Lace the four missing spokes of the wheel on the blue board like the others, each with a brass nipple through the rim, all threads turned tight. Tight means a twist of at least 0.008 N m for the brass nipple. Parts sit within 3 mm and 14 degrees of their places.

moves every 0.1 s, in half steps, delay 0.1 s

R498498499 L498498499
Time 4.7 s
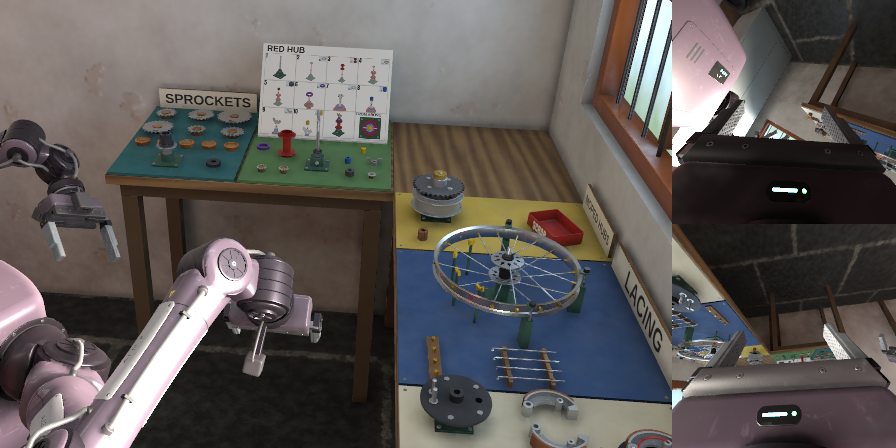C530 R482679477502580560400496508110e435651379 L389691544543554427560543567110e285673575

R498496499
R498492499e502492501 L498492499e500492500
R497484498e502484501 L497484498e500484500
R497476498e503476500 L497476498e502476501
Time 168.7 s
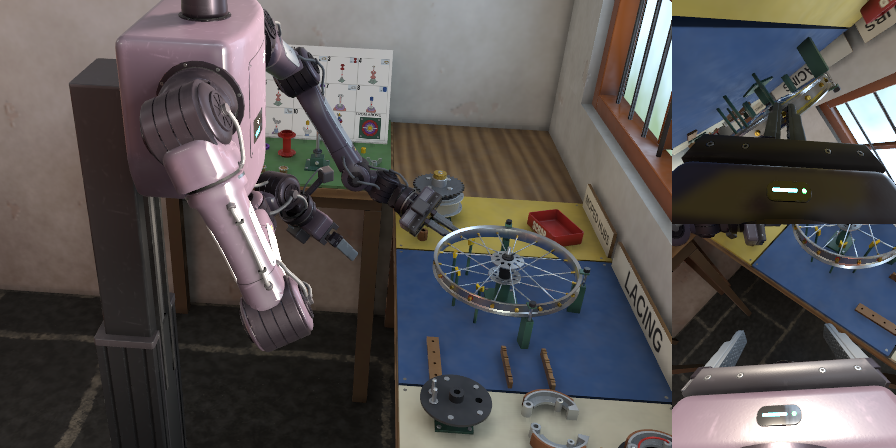C530 R505697574551575541562500422110e482662467 L578718621579530446559438551007e480633654

hold
hold
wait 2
L498498499500500500510
L498498499500500500508
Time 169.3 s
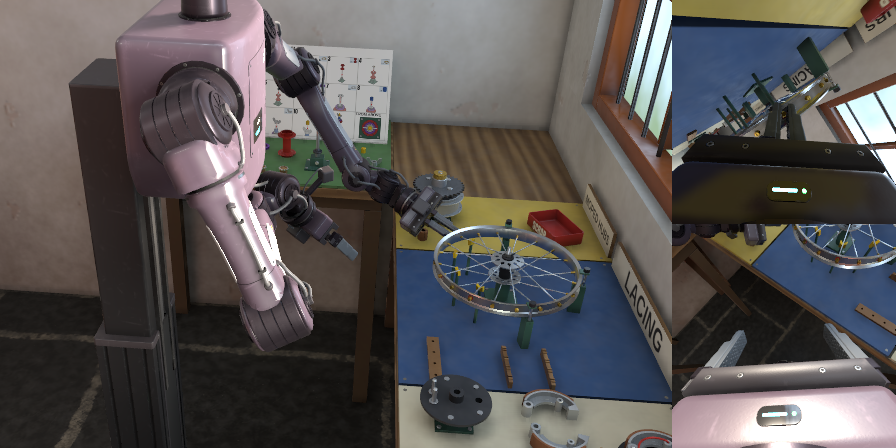C530 R506697574551575541562500422110e482662467 L579718621579530446559438551007e480633654

hold
hold
hold
L496500495
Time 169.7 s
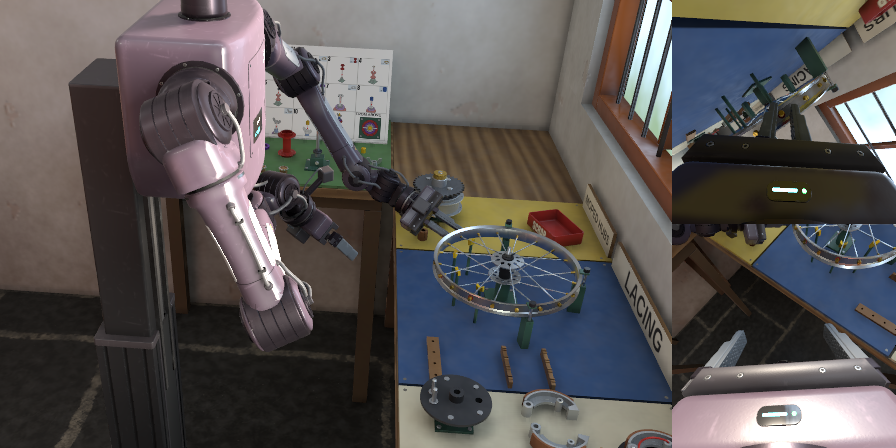C530 R505697575551575541562500422110e482662467 L579718622579530446559438552015e480633654

L496498499
L488498509503500502500
L486490515505500509500
L491472508514502521500
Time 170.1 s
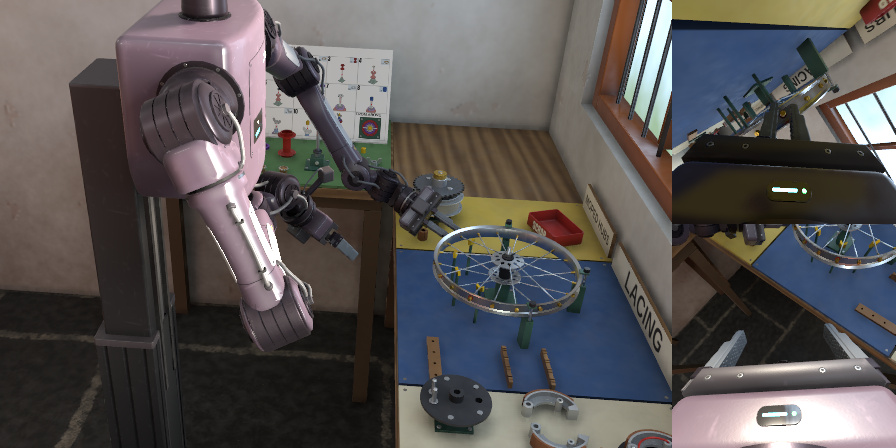C530 R506697574551575541562500422110e482662467 L577718623578532447560438551015e479630656

L496460495521504532500
L499460489525504540500
L500466487527504544500
L501474486527504544500
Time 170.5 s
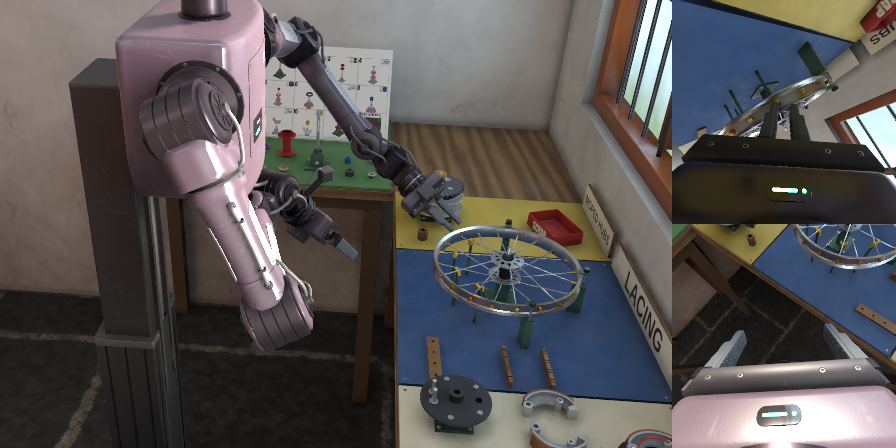C530 R505697575551575541562500422110e482662467 L577711622566558453575448540015e479613663

L505482484526504545500
L507492485526504545500
L507496485524500544500
L505498486521494542500
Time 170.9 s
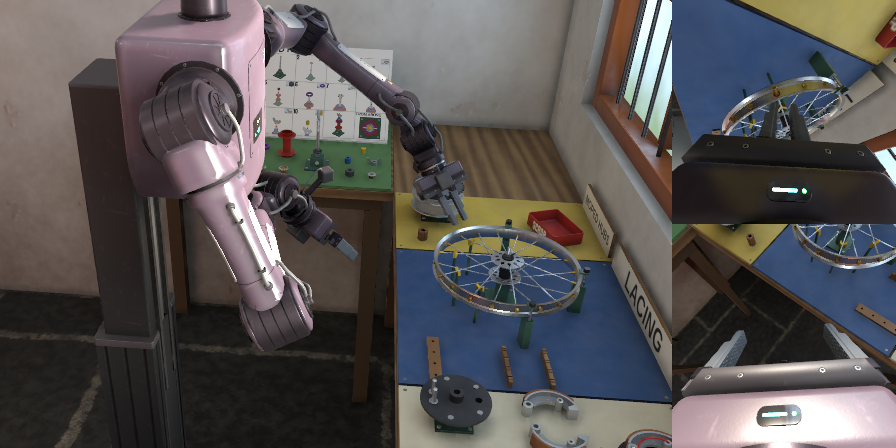C530 R506697574551575541562500422110e482662467 L579708620541584466590468530015e488611660

L505502486516488538500
L504506488511482531500
L501508488508478526500
L500510490506476522500
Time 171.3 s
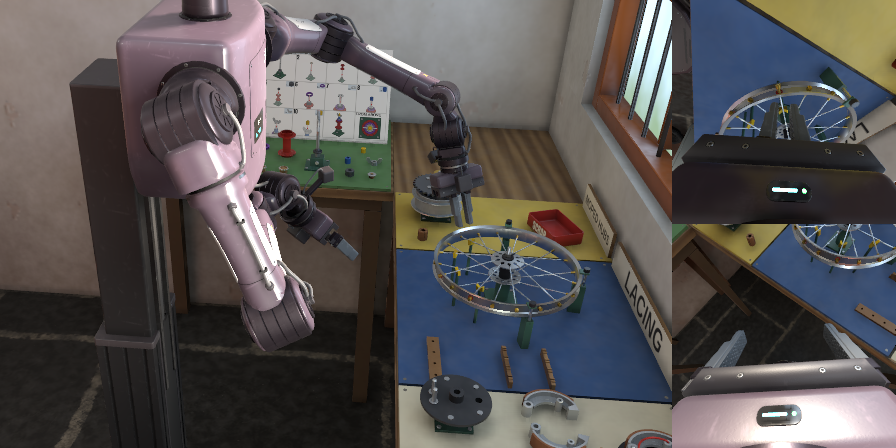C530 R506697574551575541562500422110e482662468 L580709617519596480592490539015e501613652

L503510490505476519500
L502508491505480516500
L501508493503484512500
L498510496
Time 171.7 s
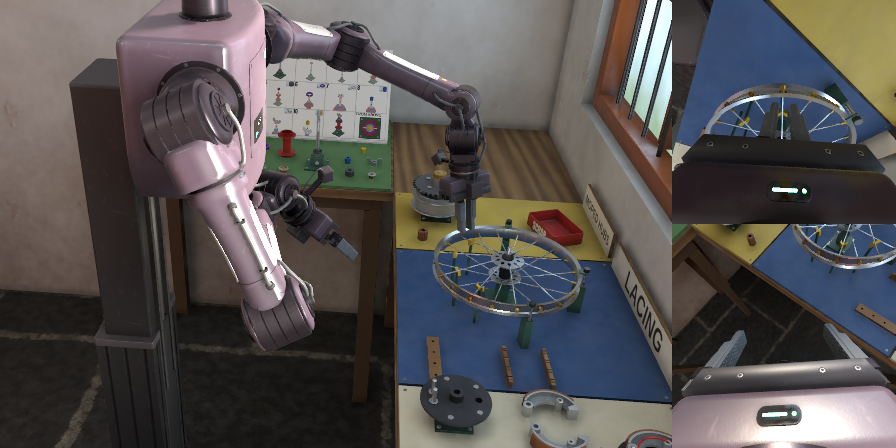C530 R506697574551575541562500422110e482662468 L581711615510598485586499551015e508615645

L497510498
L497508498
L498506499
hold
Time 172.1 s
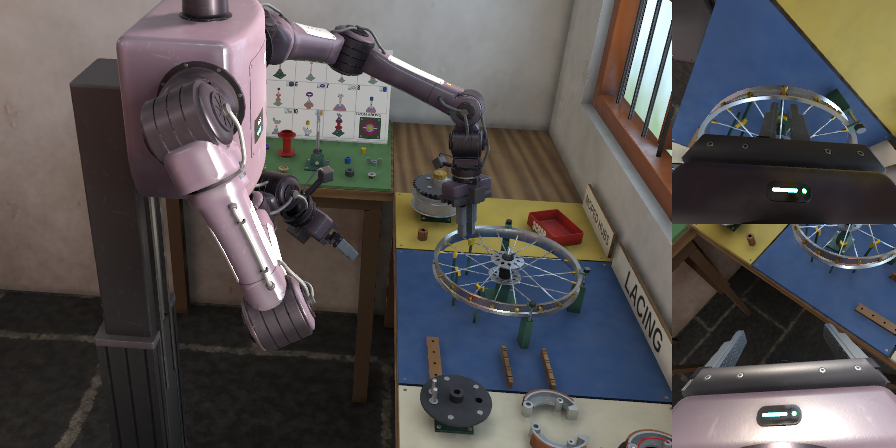C530 R505697575551575541562500422110e482662468 L581714615509598485585500553015e509616644

hold
hold
L497494498
L497490498
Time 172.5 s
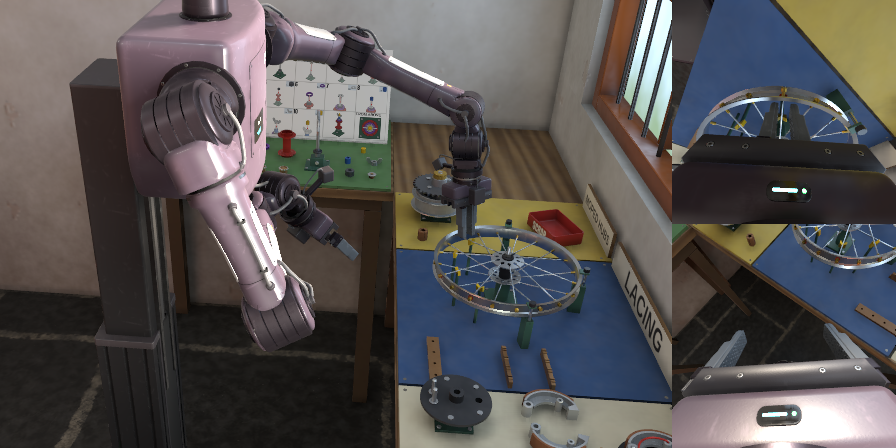C530 R506697574551575541562500422110e482662468 L581713615509598485585500553015e509616644

L497486498
L496484499
L493482502491496498500
L491480505484492495500
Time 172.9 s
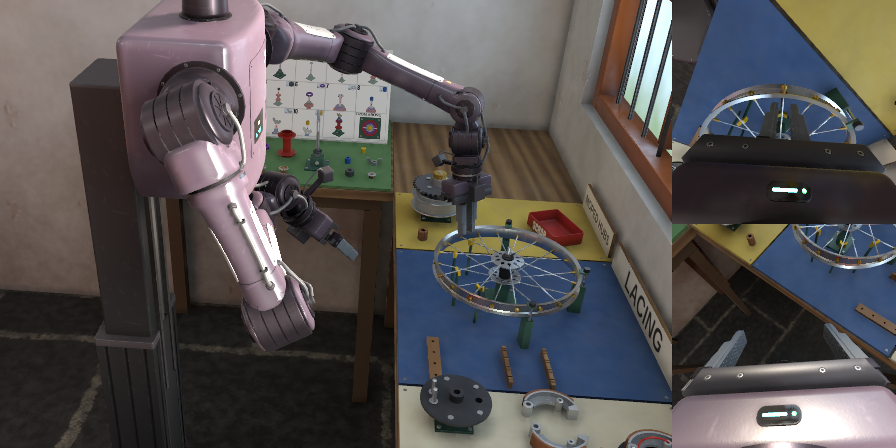C530 R506697574551575541562500422110e482662468 L581711615510598483584501554015e507615646

L487482510476492492500
L485484513469492488500
L486490515464494485500
L487496513461496482500
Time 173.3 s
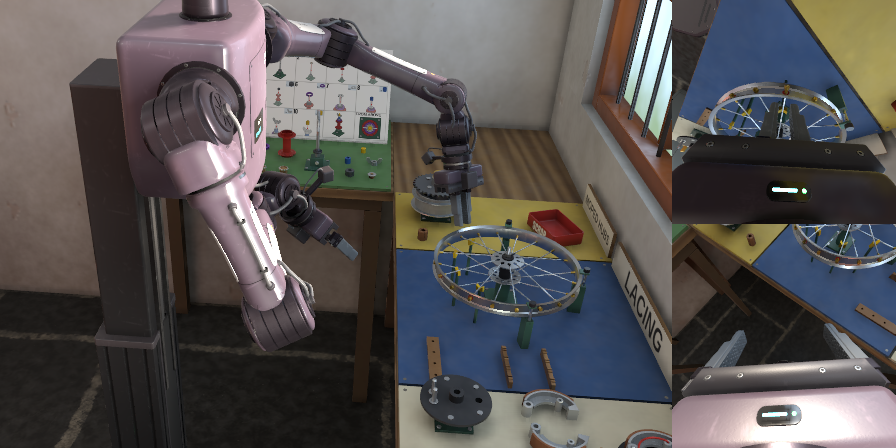C530 R505697575551575541562500422110e482662468 L578708619521589459581508558015e497615654

L487502513458498480500
L489508514454500477500
L489518511453500476500
L491530508454500477500
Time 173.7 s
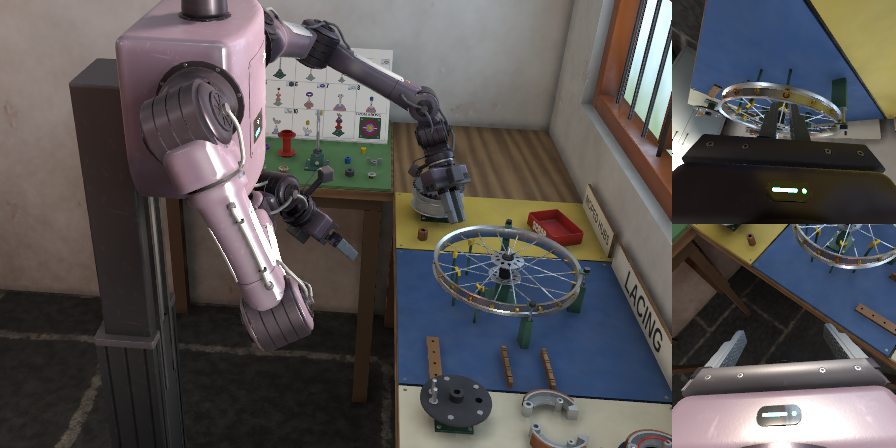C530 R505697574551575541562500422110e482662467 L577710622532569435582514555015e489619657

L492540504457502477500
L493542499463502479500
L499526489477500487500
L506508479489500494500
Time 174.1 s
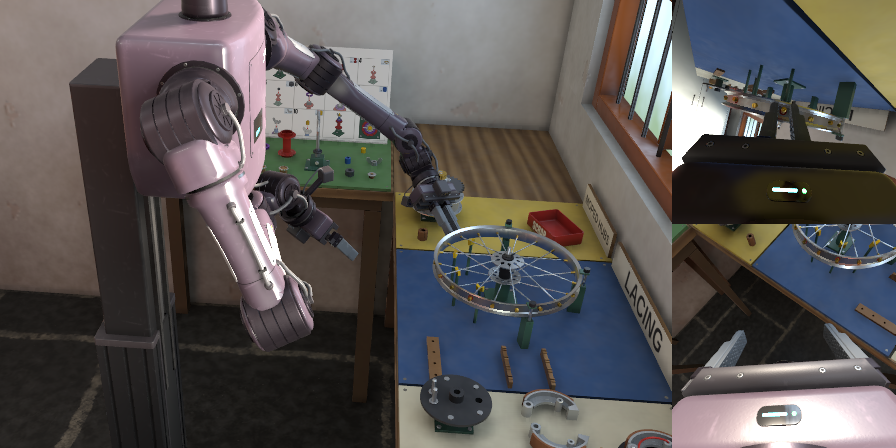C530 R506697575551576541562500422110e482662467 L576719622539545419585517550015e493632649

L505498484
L502496491
hold
hold
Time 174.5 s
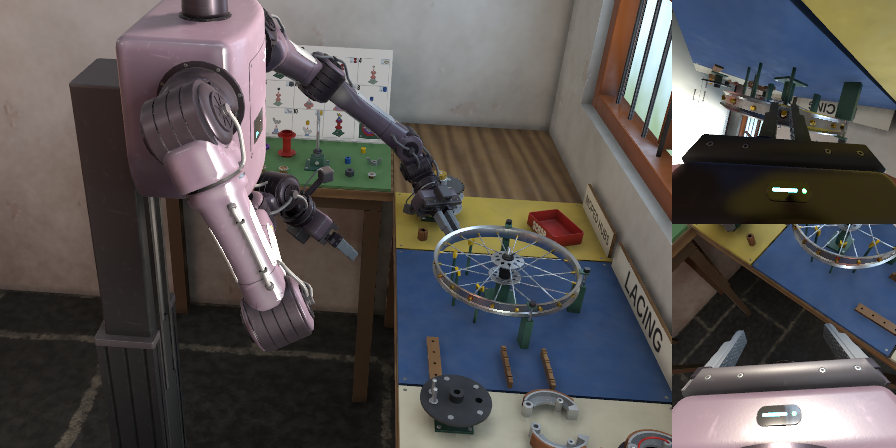C530 R505697574551575541562500422110e482662468 L577719620539543419585517550015e494633647

hold
hold
hold
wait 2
L495496496
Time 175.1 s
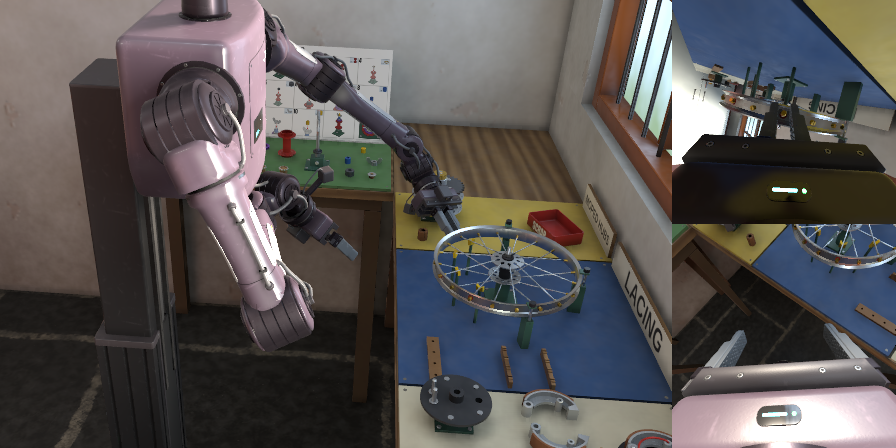C530 R506697574551575541562500422110e482662468 L577719620539543419585517550015e494633647

hold
hold
hold
L497498498500500500485
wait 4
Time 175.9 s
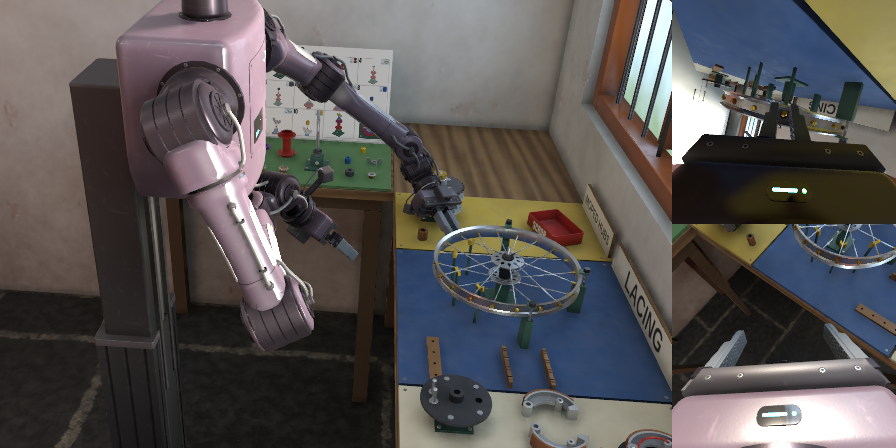C530 R506697574551575541562500422110e482662468 L577719620539543419585517550008e494633647

hold
hold
hold
L496498499
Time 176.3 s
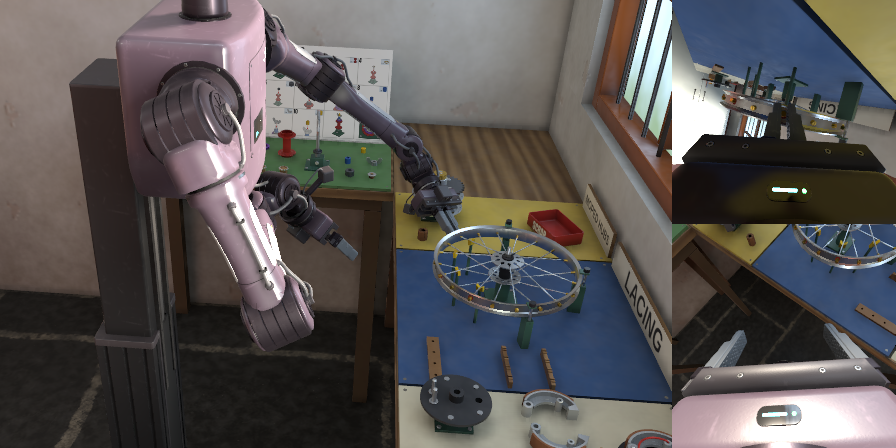C530 R506697574551575541562500422110e482662468 L577719620539543419585517550007e494633647

L495498504
L492498507500498500500
L492500507
L489500507500500500500
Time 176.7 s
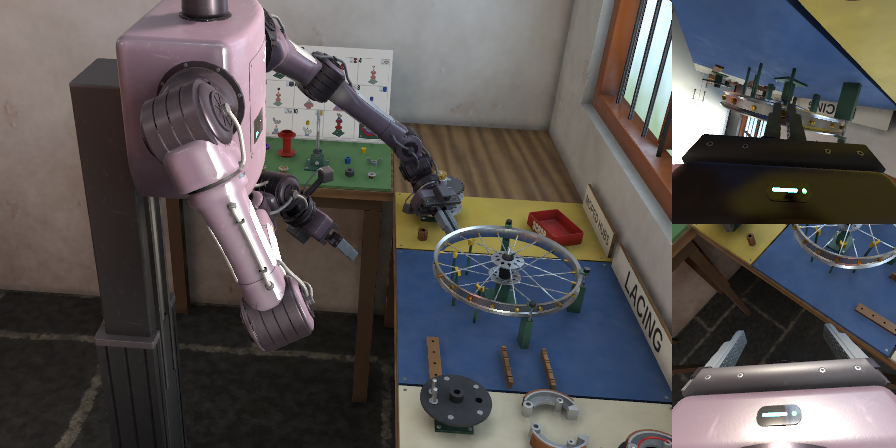C530 R506697574551575541562500422110e482662468 L577719622540543419585517550007e493633648

L489500507
L492498507
L495498504
L493498502
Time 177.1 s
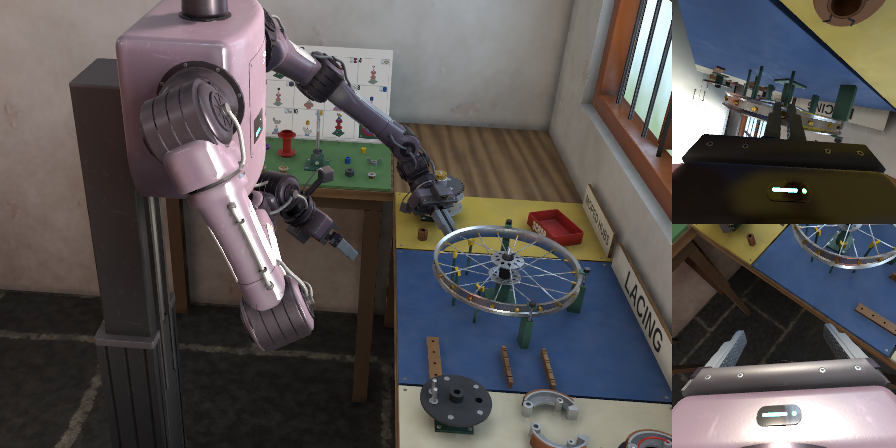C530 R506697575551575541562500422110e482662468 L575719624539543419585517550007e493633648

hold
hold
hold
L498498496
L502496494
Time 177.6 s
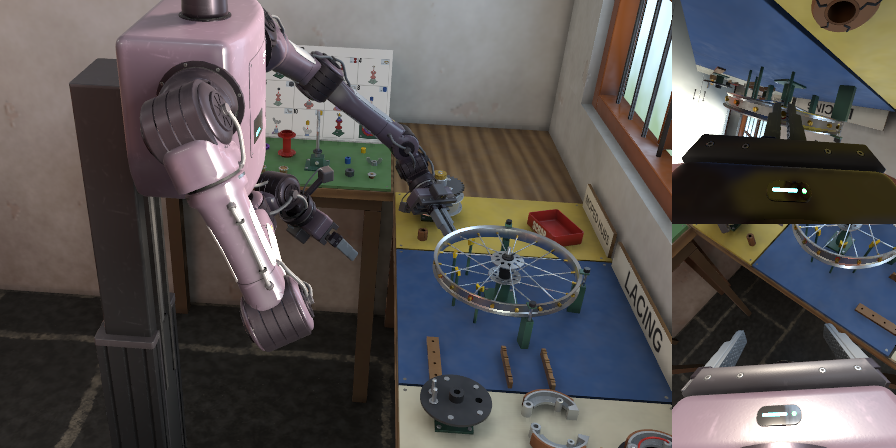C530 R506697574551575541562500422110e482662467 L575719624539543419585517550007e493633648

L503496492
L501496493
L499496492
L499496492
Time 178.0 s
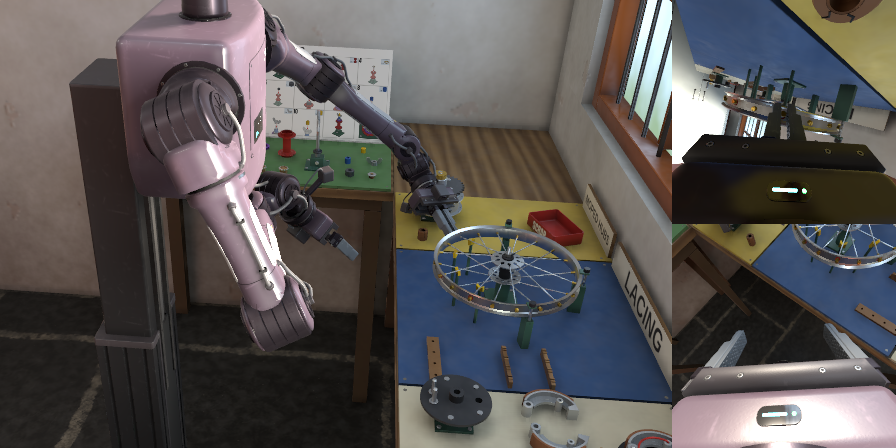C530 R506697574551575541562500422110e482662467 L576719623539543419585517550007e493633647

L501496493
L501496493
L502496491
L503494490
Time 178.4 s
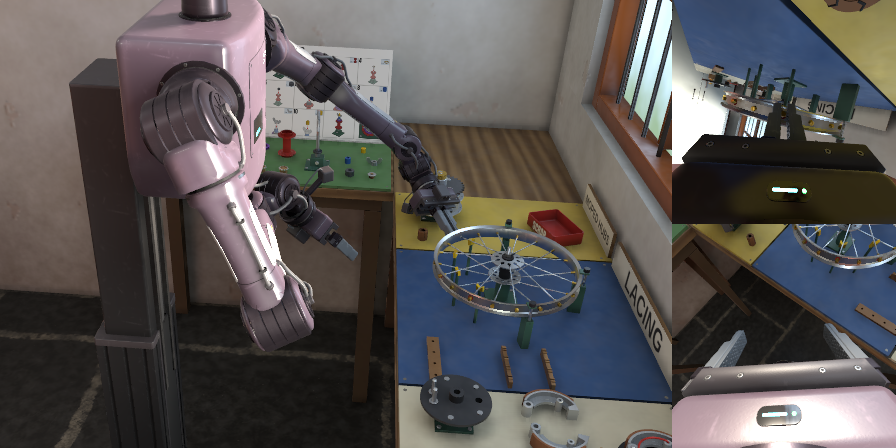C530 R506697574551575541562500422110e482662468 L577719622539543419585517550007e493633647

L503494490
L503494490
L501496488504500495500
L502498491511496483500
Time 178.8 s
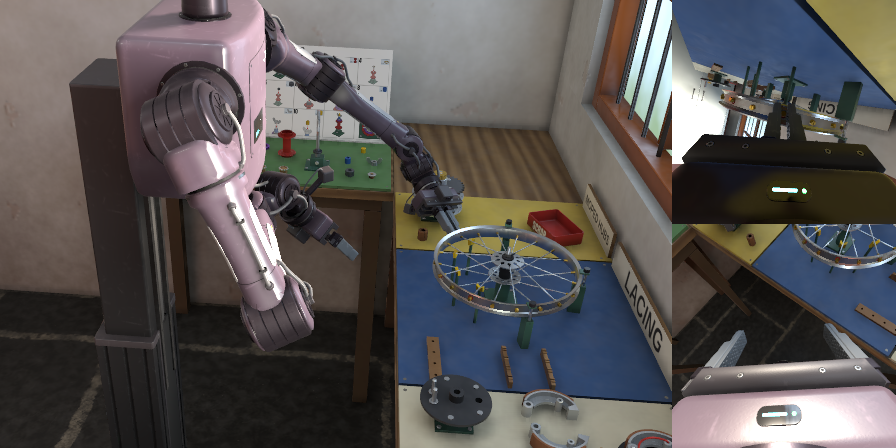C530 R506697574551575541562500422110e482662468 L578718619540543419585516550007e493633648

L500498497516494472500
L498498499520492470500
L498498499520492470500
L498496499520492468500
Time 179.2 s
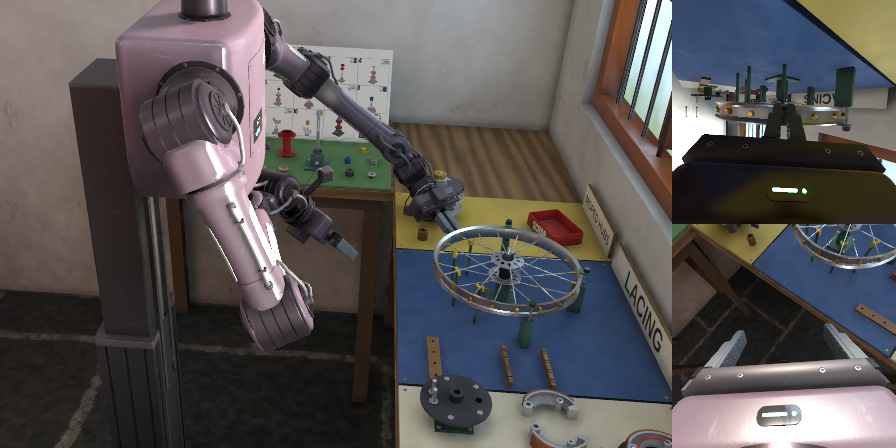C530 R505697575551575541562500422110e482662468 L578719619554544428583490555007e483633653

L500496500520492468500
L500496500520494470500
L500498497520494470500
L498498499520492468500
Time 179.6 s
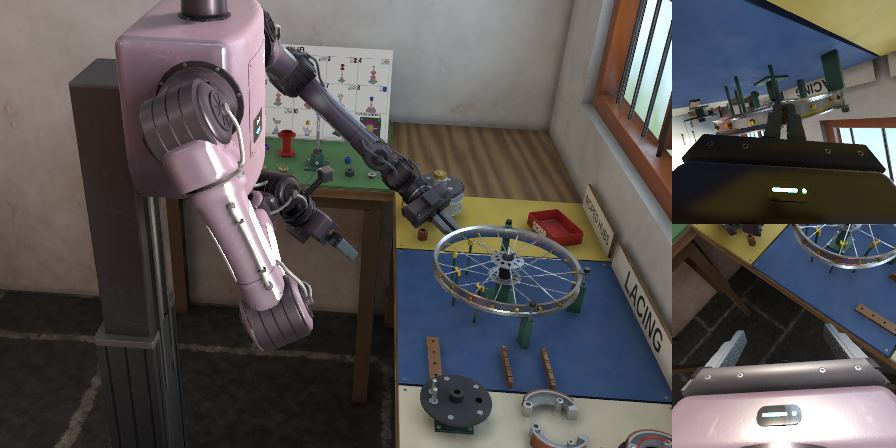C530 R505697575551575541562500422110e482662467 L579718620567540437574462556007e476633655

L498498499519492469500
L499498502520494470500
L498498503517494475500
L497498500508496486500
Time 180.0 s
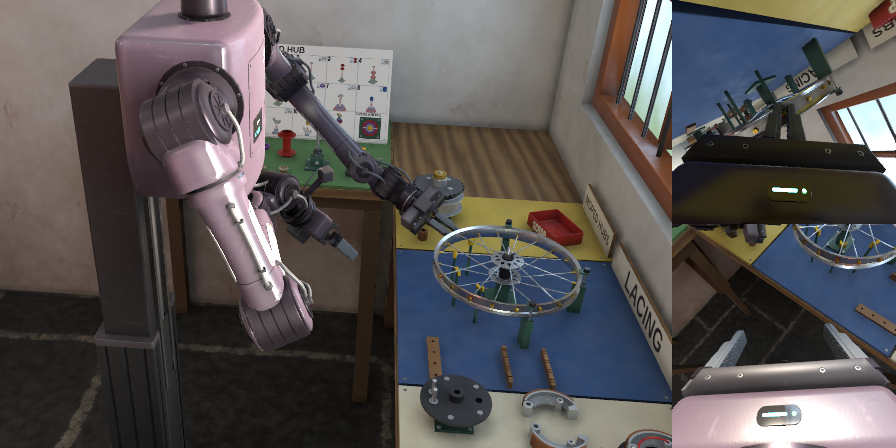C530 R506697574551575541562500422110e482662467 L579718621578531446560440552007e472637654

hold
hold
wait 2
L497500500
L499502502
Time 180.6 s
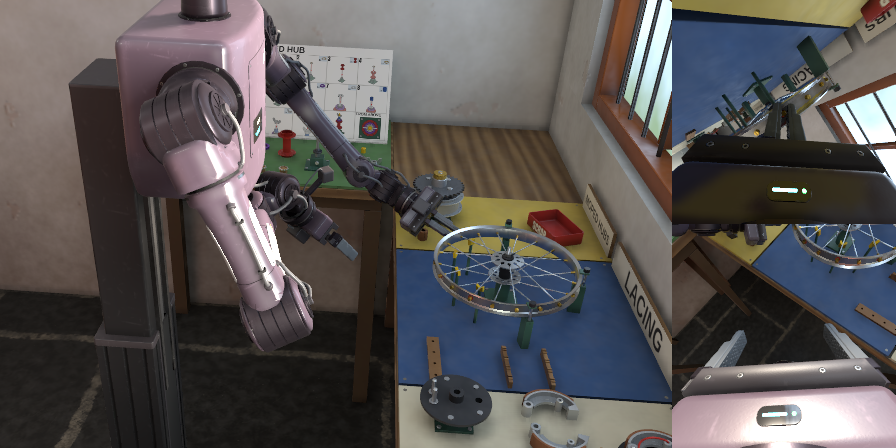C530 R506697574551575541562500422110e482662467 L579718621579530446559438552007e472637654

hold
hold
L498498499500500500500
hold
hold
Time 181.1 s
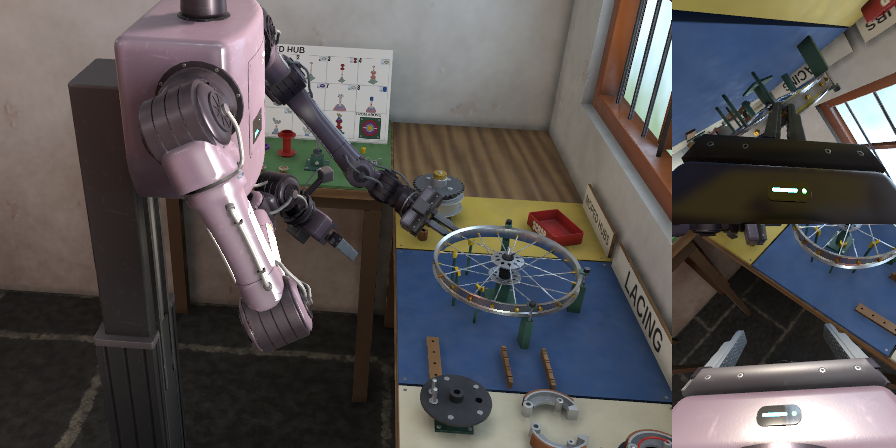C530 R506697575551575541562500422110e482663468 L579718621579530446559438552007e472637653

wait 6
L497498498500500500510
L497498498500500500508
hold
hold
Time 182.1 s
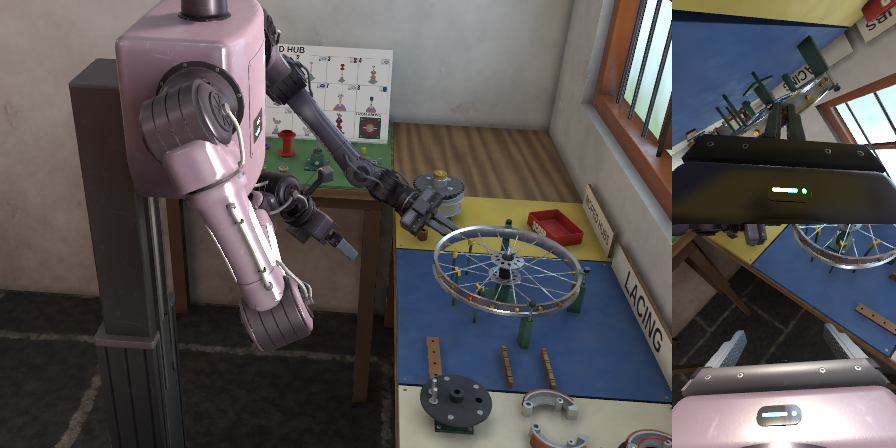C530 R506697574551575541562500422110e482662468 L579718621579530446559438552008e472637654

hold
hold
L497498500
L489500511503500502500
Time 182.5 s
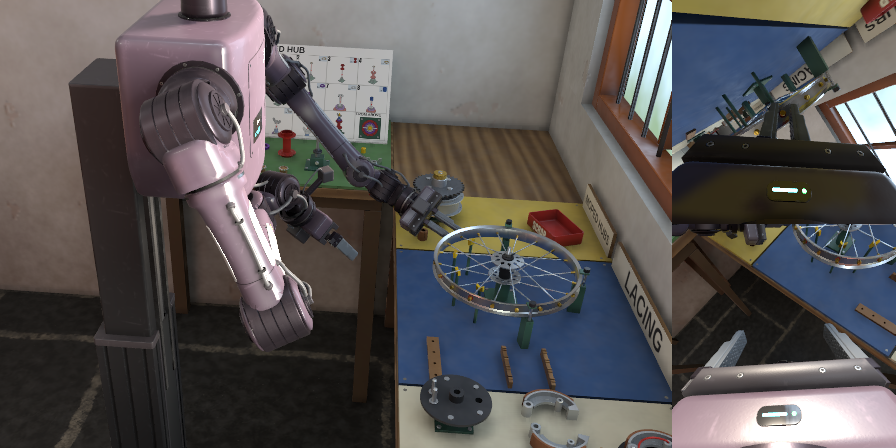C530 R506697574551575541562500422110e482662467 L578718622579530446559439552015e472637654

L488492516509500512500
L491472508516502522500
L495460496520502533500
L499460489525504540500
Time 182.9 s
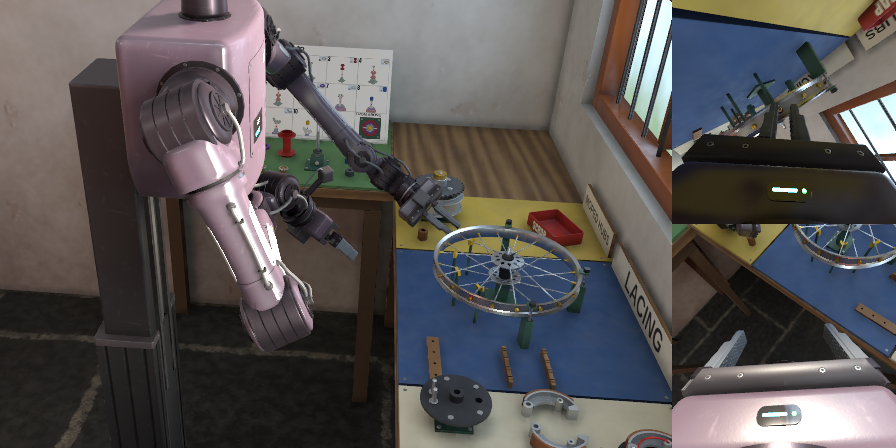C530 R505697575551575541562500422110e482662467 L577714623572547450569443545015e472625660

L500468487527506544500
L503476487527504544500
L504484485527504544500
L507490485526502545500
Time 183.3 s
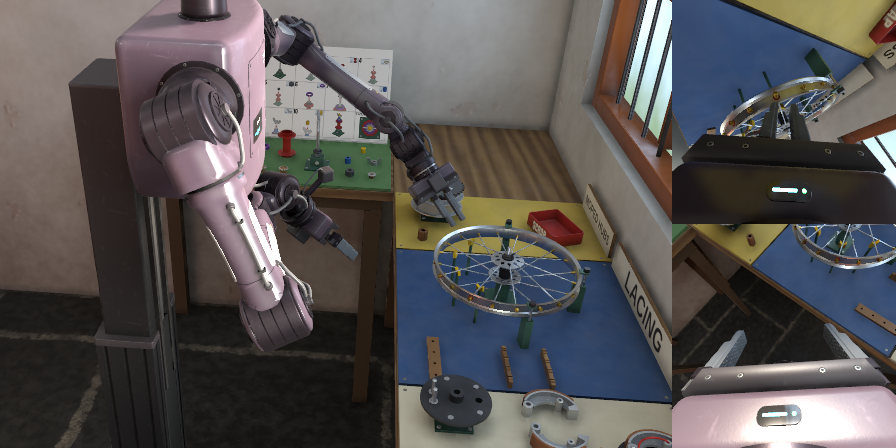C530 R506697574551575541562500422110e482662467 L578709620551577461586460533015e478617662

L507494485523498543500
L505500484519494540500
L504504485515488537500
L505506486511482531500
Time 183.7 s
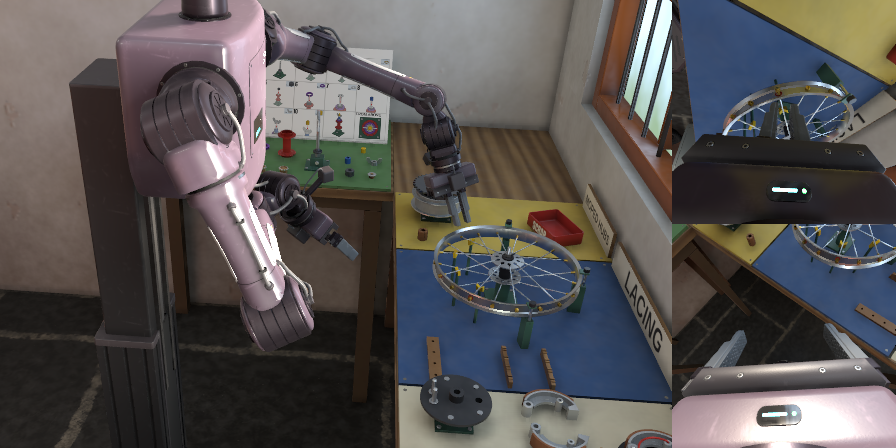C530 R506697574551575541562500422110e482662468 L580708618527593475593482533015e493621654

L501508488508478526500
L501508488506478522500
L502510491505478519500
L502508491503480515500
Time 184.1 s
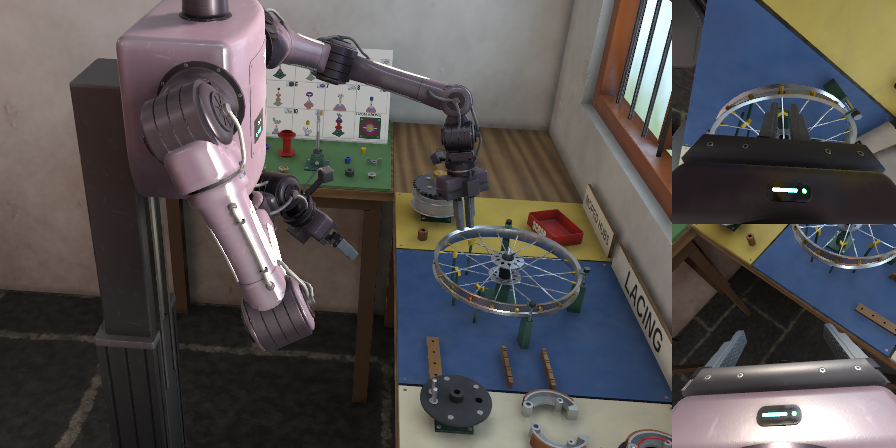C530 R506697574551575541562500422110e482662468 L581711616513598483588496547015e503624646

L501508493501486511500
L498510496
L497510498502498501500
L496508499
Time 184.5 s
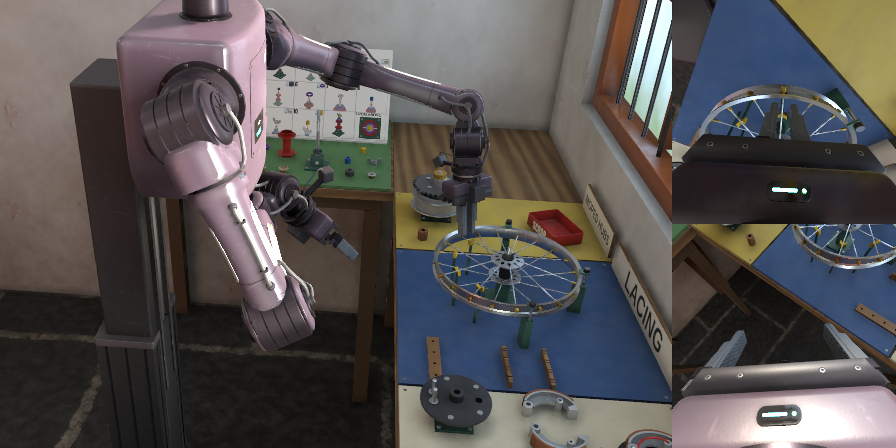C530 R506697574551575541562500422110e482662468 L581713615509598485585500553015e506625642

L497506498
hold
hold
hold
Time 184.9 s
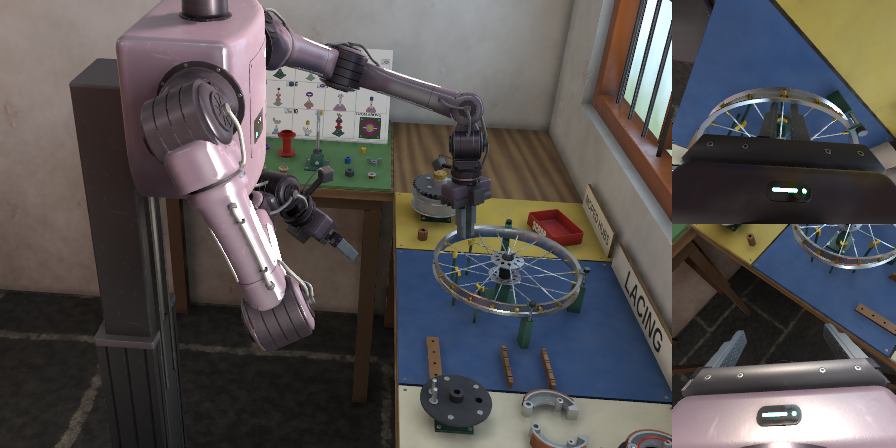C530 R506697574551575541562500422110e482662468 L581714615509599485585500553015e506625642

L498496499
L498496499500500500485
hold
L497498498
hold
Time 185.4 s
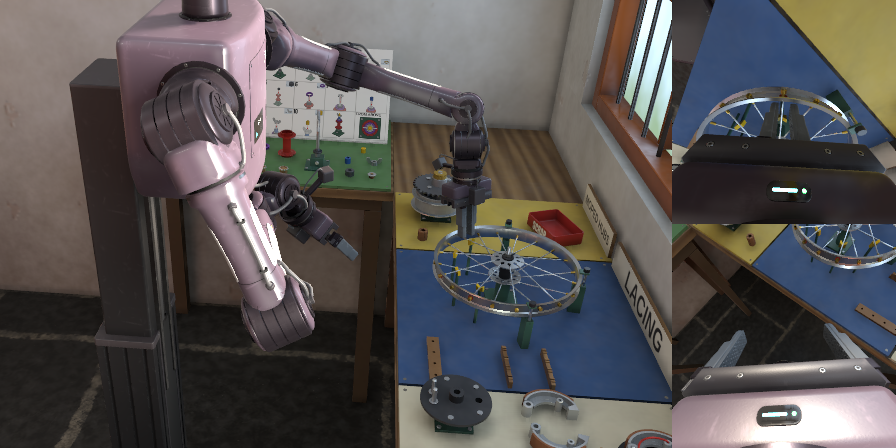C530 R506697574551575541562500422110e482662468 L581714615509599485585500553000e506625642

hold
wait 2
L500500500500504500500
L503502502498506499500
L502504501
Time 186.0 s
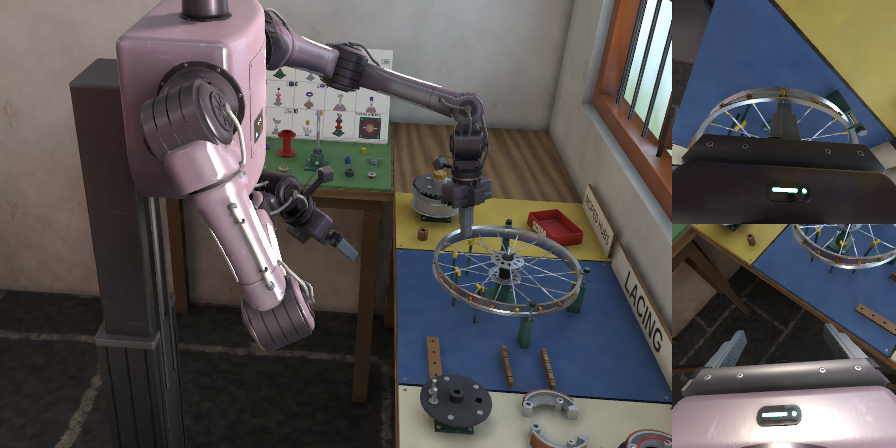C530 R506697574551575541562500422110e482662468 L582714616508598485586501551000e507625642

L497508498
L491508493501496498500
L485502491501490498500
L481502488502486501500
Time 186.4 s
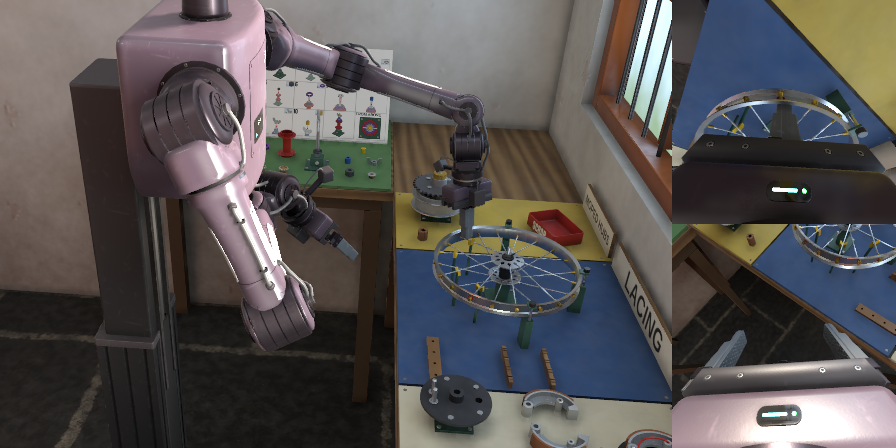C530 R505697575551575541562500422110e482662468 L582715616510598485585499553000e505626643

L484502488500486503500
L489498491
L497492498500502500500
L506490505498512499500
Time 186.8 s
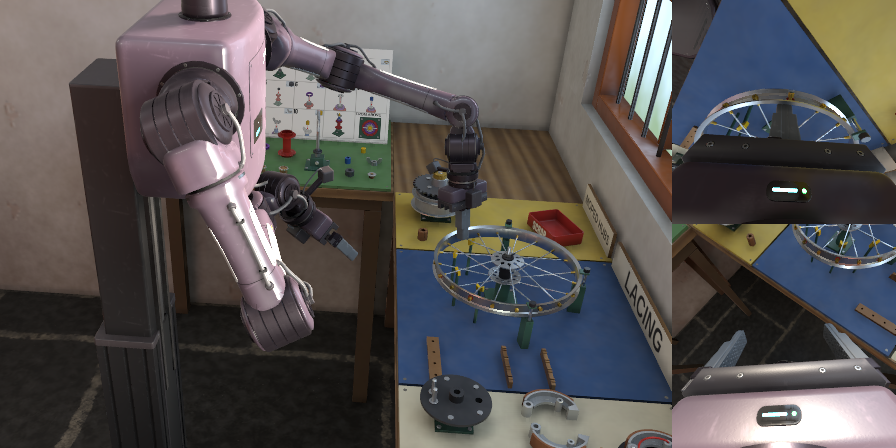C530 R506697574551575541562500422110e482662468 L579715614510599486581500559000e504626643

L515492509498518499500
L512502507500514500500
L503510502
L491508495500494500500
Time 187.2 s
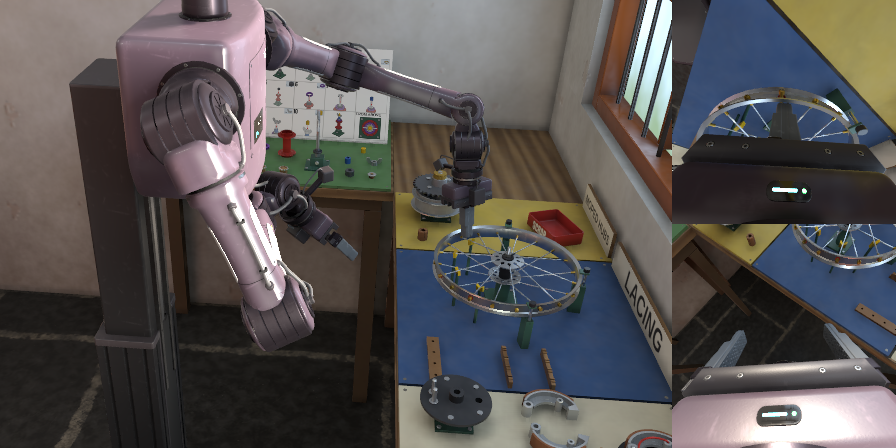C530 R506697574551575541562500422110e482662468 L582715616509598484587500550000e507625641

L485502491500488500500
L481502488500486500500
L481502488500486500500
L486498492
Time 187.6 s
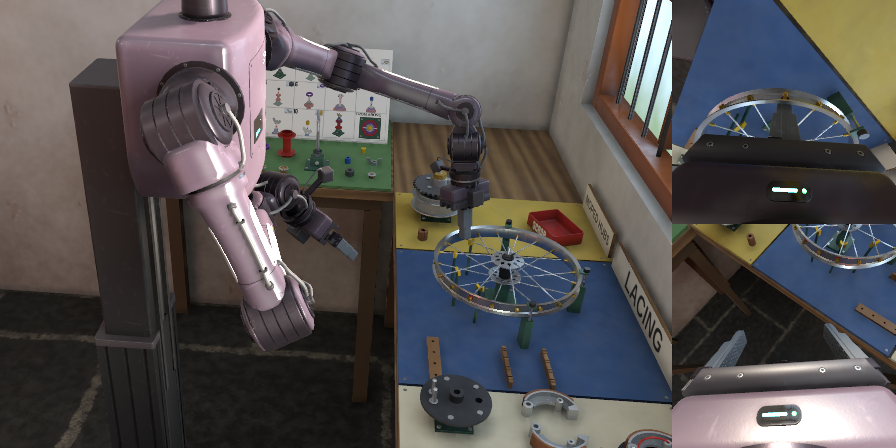C530 R505697575551575541562500422110e482662468 L580715615511598485582500557000e504626644

L497492498502500501500
L508492506502510501500
L515494509500518500500
L512502507500514500500
